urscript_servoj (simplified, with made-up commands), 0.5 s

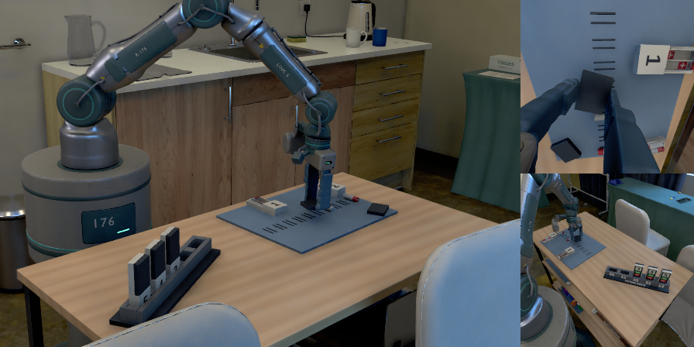R joints -49 46 89 5 48 -39, 411 465 55, -8 0 -100, -99 9 8, 45. Torso joints 124. Base. Camera 1773 -577 697, -80 51 -32, 53 84 2
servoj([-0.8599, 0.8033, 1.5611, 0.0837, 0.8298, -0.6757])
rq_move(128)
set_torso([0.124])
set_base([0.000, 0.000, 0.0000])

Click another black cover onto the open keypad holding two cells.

servoj([-1.0390, 0.8323, 1.5007, 0.0092, 0.8948, -1.4720])
rq_move(144)
set_base([0.000, 0.000, 0.0001])
